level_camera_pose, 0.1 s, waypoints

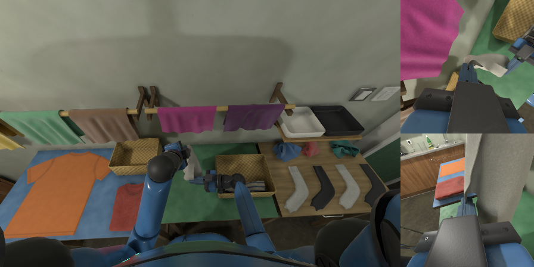R -41 753 295, -96 25 12, 13 0 99, 2. L -68 545 346, 17 69 71, 29 65 -70, 2. Base. Head -3 52. Camera 1704, 0 78 62, 100 0 0
R490688324404525512513500599002 L483636336517569571529565430002 B500500500 E500500

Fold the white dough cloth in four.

R492686324406531516515494599000 L482637336518569570528564429000
